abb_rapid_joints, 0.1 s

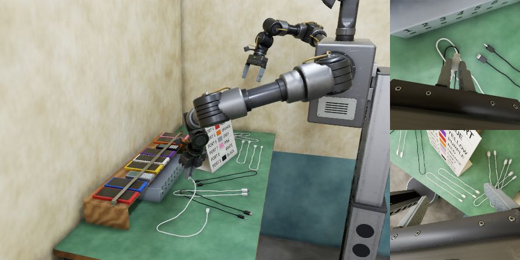R joints 124 68 -109 112 -74 20 84, 484 -395 424, 21 31 -93, 82 -57 0, 110. L joints 73 29 -104 85 -50 -21 118, 587 195 94, 28 -13 -95, -38 -92 1, 15. Torso joints 921. Base. Camera 49 1326 732, 39 -86 -33, -91 -41 0
T_ROB_R: MoveAbsJ [123.6,67.9,-109.4,112.3,-74.1,19.8,83.5], vmax, fine, tool0;
T_ROB_R: g_MoveTo 110.0;
T_ROB_L: MoveAbsJ [73.4,29.1,-103.7,85.1,-50.4,-21.2,117.9], vmax, fine, tool0;
T_ROB_L: g_MoveTo 14.9;
Set_torso [921.0];
Set_base [0.0,0.0,0.0];

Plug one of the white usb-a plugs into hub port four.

T_ROB_R: MoveAbsJ [123.5,67.9,-109.4,112.2,-74.0,19.8,83.4], vmax, fine, tool0;
T_ROB_L: MoveAbsJ [72.0,18.8,-99.3,73.8,-59.0,-26.5,140.9], vmax, fine, tool0;
T_ROB_L: g_MoveTo 0.0;
